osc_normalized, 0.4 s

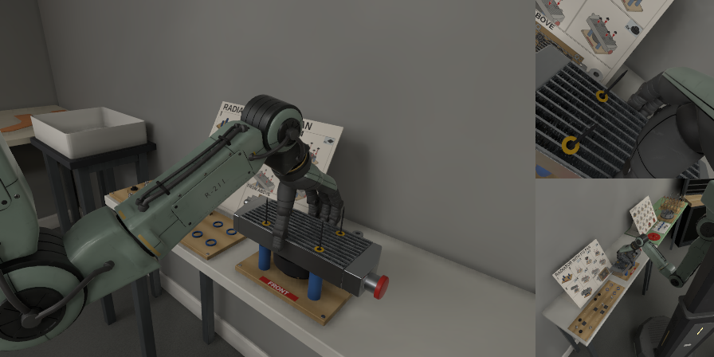R 421 341 99, 1 -3 -100, 60 80 -2, 107, tips 20 -10 148, 27 116 150, 5 116 150, -16 116 145. Base. Camera 384 -228 445, -5 92 -39, 100 7 4

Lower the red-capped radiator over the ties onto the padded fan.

[0.000, 0.000, 0.000, 0.000, 0.000, 0.000, -0.90, 0.002, -0.062, -0.022, 0.000, 0.044, -0.006, 0.000, 0.031, 0.000, -0.001, 0.025, -0.001, 0.000, 0.000, 0.000]
